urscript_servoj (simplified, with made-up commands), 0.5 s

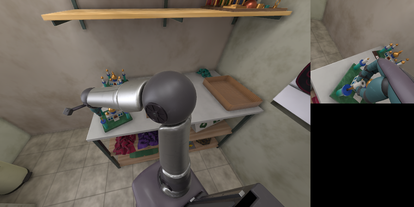R joints -19 12 12 102 -28 32 37, 518 225 988, 3 -1 -100, 98 20 3, 8, tips 14 36 124, 23 58 125, 6 59 125, -10 43 56, -22 42 51. Torso joints 578. Base. Camera 13 116 1466, 62 -34 -71, -47 -88 0
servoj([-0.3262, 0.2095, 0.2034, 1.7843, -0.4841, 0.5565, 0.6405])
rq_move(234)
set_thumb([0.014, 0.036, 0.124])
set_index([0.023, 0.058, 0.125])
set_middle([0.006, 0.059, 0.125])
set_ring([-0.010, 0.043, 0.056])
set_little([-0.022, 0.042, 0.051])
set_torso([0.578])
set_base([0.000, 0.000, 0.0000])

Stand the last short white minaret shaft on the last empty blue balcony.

servoj([-0.3577, 0.2493, 0.1694, 1.8334, -0.5609, 0.4772, 0.7261])
rq_move(255)
set_thumb([0.015, 0.048, 0.120])
set_index([0.022, 0.052, 0.123])
set_middle([0.006, 0.052, 0.122])
set_ring([-0.011, 0.042, 0.056])
set_little([-0.021, 0.042, 0.051])
